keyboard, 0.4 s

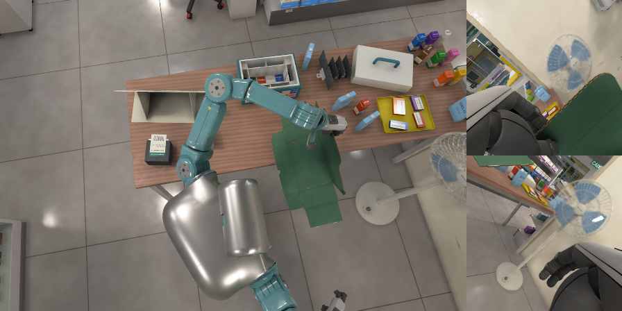R 406 1365 -202, 13 98 12, 72 -18 67, 60, tips 15 9 124, 21 84 125, 4 84 126. L 353 1005 394, 16 99 4, -97 16 -19, 0, tips 15 -40 124, 22 -52 124, 7 -52 125. Base. Camera 2278, 0 96 30, 100 0 0

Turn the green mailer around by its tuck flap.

R> x1 L> d13 s7 q16 l1
